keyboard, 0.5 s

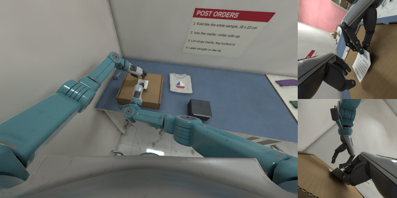R -55 513 438, 15 60 78, 20 -80 57, 0, tips 15 39 124, 21 49 125, 3 51 126. L -64 499 527, 15 89 44, -98 8 16, 26, tips 15 -26 125, 21 -67 125, 4 -67 125. Base. Camera 620, 0 83 56, 100 0 0

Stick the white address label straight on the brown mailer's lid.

L> d17 f11 s3 x1
